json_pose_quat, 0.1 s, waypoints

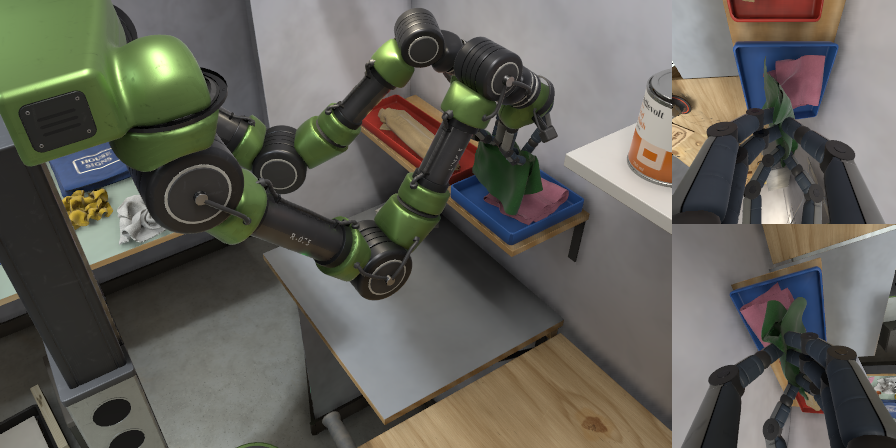R 661 -219 1357, 22 16 -96, -97 18 -19, 0, tips 0 -9 144, 12 8 146, -12 7 148. L 661 -145 1355, 21 -31 -93, 97 -6 24, 0, tips 0 6 145, 12 -11 146, -12 -7 148. Base. Camera -50 -884 1997, 35 68 -64, 86 -50 -7
{"right": {"position": [0.661, -0.219, 1.357], "rotation": [0.136, -0.640, 0.756, -0.010], "gripper": 0.000, "thumb": [0.000, -0.009, 0.144], "index": [0.012, 0.008, 0.146], "middle": [-0.012, 0.007, 0.148]}, "left": {"position": [0.661, -0.145, 1.355], "rotation": [0.189, 0.728, 0.659, -0.025], "gripper": 0.000, "thumb": [0.000, 0.006, 0.145], "index": [0.012, -0.011, 0.146], "middle": [-0.012, -0.007, 0.148]}, "base": [0.000, 0.000, 0.000]}

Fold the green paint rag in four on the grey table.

{"right": {"position": [0.669, -0.218, 1.356], "rotation": [0.179, -0.638, 0.747, -0.051], "thumb": [0.000, 0.003, 0.139], "index": [0.012, -0.002, 0.141], "middle": [-0.012, -0.009, 0.140]}, "left": {"position": [0.674, -0.144, 1.354], "rotation": [0.225, 0.730, 0.646, 0.014], "thumb": [0.000, -0.008, 0.138], "index": [0.012, -0.002, 0.142], "middle": [-0.012, 0.010, 0.141]}}
